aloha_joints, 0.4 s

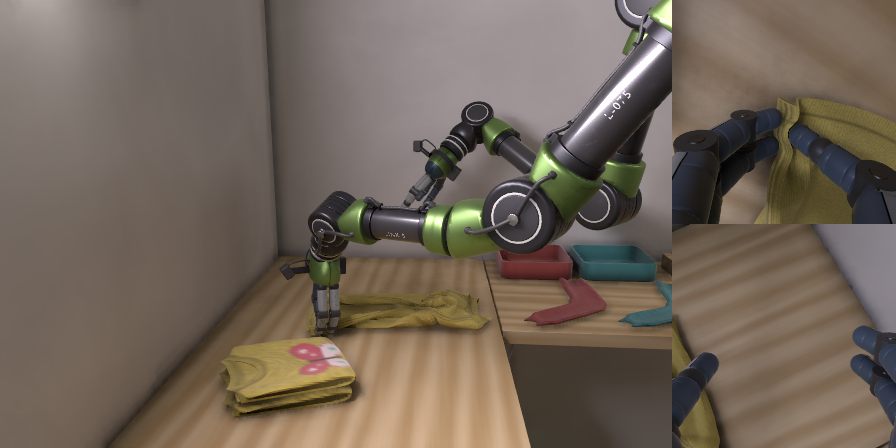R joints 34 6 115 50 -100 75, 546 -397 187, 56 -12 -82, -22 -98 0, 99, tips 0 -59 146, 12 58 147, -12 58 147. L joints -20 29 59 24 -55 135, 654 -27 18, 5 3 -100, 56 -83 0, 5, tips 0 13 145, 12 -10 147, -12 -10 147. Torso joints 636. Base. Camera 283 991 467, 31 -92 -23, -95 -31 -3
[-0.357, 0.510, 1.033, 0.428, -0.961, 2.362, 0.04, 0.000, 0.013, 0.145, 0.012, -0.010, 0.147, -0.012, -0.010, 0.147, 0.590, 0.103, 2.006, 0.880, -1.742, 1.301, 0.79, 0.000, -0.059, 0.146, 0.012, 0.058, 0.147, -0.012, 0.058, 0.147, 0.636, 0.000, 0.000, 0.000]

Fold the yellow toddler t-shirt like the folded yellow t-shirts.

[-0.361, 0.524, 1.004, 0.424, -0.952, 2.363, 0.00, 0.000, 0.007, 0.146, 0.012, -0.002, 0.147, -0.012, -0.002, 0.147, 0.590, 0.104, 2.005, 0.880, -1.742, 1.301, 0.79, 0.000, -0.058, 0.146, 0.012, 0.058, 0.147, -0.012, 0.058, 0.147, 0.635, 0.000, 0.000, 0.000]
